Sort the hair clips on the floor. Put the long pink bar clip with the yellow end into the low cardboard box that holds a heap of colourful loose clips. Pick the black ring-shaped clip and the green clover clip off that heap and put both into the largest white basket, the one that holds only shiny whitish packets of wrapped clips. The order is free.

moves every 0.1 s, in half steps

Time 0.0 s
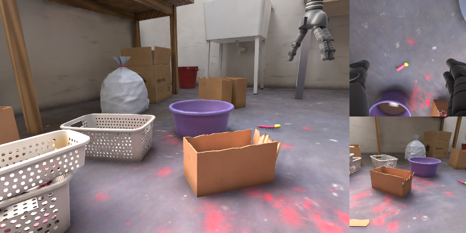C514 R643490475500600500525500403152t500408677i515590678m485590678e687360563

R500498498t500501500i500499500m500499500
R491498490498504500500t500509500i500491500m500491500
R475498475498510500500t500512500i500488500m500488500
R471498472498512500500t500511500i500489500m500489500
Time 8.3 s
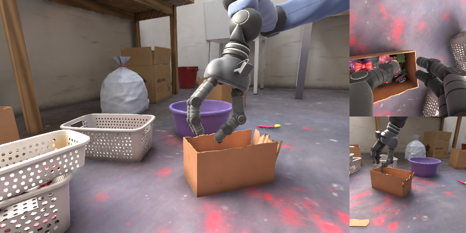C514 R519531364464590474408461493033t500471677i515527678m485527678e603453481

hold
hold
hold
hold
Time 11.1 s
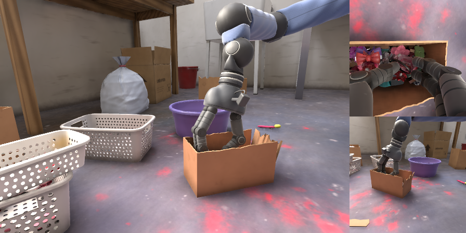C514 R523549370474594477406470485023t500472676i515517678m485517678e605458480

R504494499504494493500i500495500m500495500
R504494499506492492500i500495500m500495500
R504496501506492490500i500495500m500495500
R504496501504494491500i500495500m500495500
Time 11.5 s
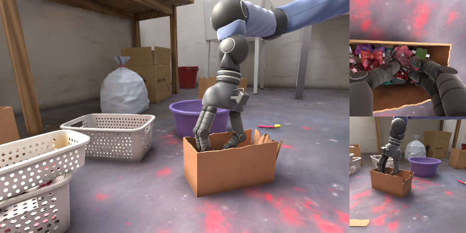C514 R524548370481596479405476479018t500472676i515512678m485512678e602456476

R502496500503496495500i500499500m500495500
Rt500502500i500498499m500499499
Rt500506499i500496498m500497498
R500496500t500505499i500497499
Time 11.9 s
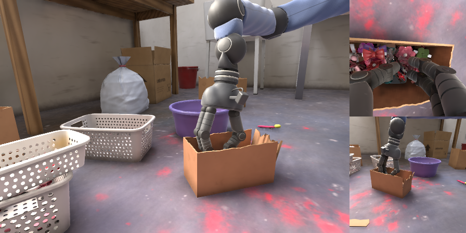C514 R524548370483597480405479477013t500473676i515509678m485508677e602456475

Rm500499499
Rm500499500
Ri500499500
hold
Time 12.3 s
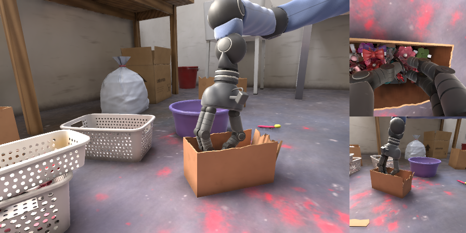C514 R524548370483597480405479477009t500476676i515507677m485507677e602455475

hold
R500498500t500501500m500499500
hold
R500498500i500499500
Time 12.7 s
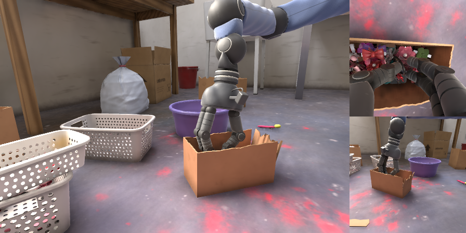C514 R524548370483597480405479477008t500477676i515507677m485507677e602456475

Rt500501500m500499500
hold
hold
Rt500501500i500498500m500498500
